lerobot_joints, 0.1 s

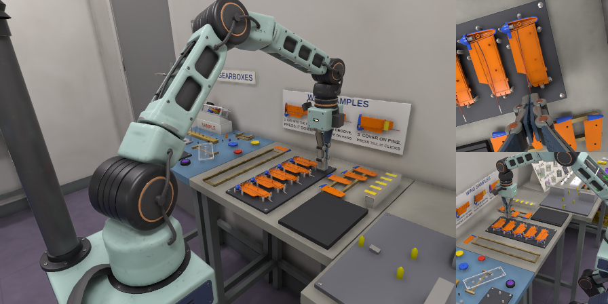R joints -15 43 -24 77 18 64 -100, 617 5 31, 0 0 -100, 100 -1 0, 0. Torso joints 207. Base. Camera -116 -423 423, 59 71 -38, 75 -66 -7
{"j1.pos": -15.0, "j2.pos": 42.9, "j3.pos": -23.7, "j4.pos": 76.8, "j5.pos": 17.7, "j6.pos": 63.9, "j7.pos": -100.1, "grip.pos": 0, "t1.pos": 207.1, "forward.pos": 0.0, "left.pos": 0.0, "turn_left.pos": 0.0}

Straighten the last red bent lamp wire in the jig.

{"j1.pos": -15.4, "j2.pos": 44.1, "j3.pos": -24.9, "j4.pos": 75.0, "j5.pos": 18.8, "j6.pos": 64.8, "j7.pos": -100.6, "grip.pos": 0, "t1.pos": 208.2, "forward.pos": 0.0, "left.pos": 0.0, "turn_left.pos": 0.0}
